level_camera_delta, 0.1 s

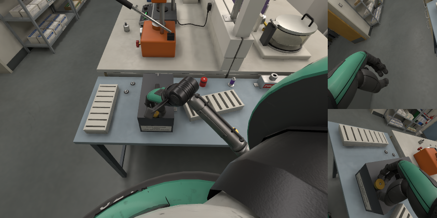R -28 495 335, 0 100 -2, -66 2 75, 24, tips 11 27 123, 25 71 125, 5 62 123, -10 43 57, -22 41 51. L -550 352 39, -2 100 0, 48 1 -88, 9, tips 14 -35 124, 23 -59 126, 6 -59 125, -10 -41 66, -21 -40 59. Base. Head -29 54. Camera 630, 0 81 58, 100 0 0

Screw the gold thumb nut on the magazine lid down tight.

R496501499500464501518t502493501i498509500m502516502r500500503l501499504 L499501500500500500499m501500500r500500500l500500500 B500500500
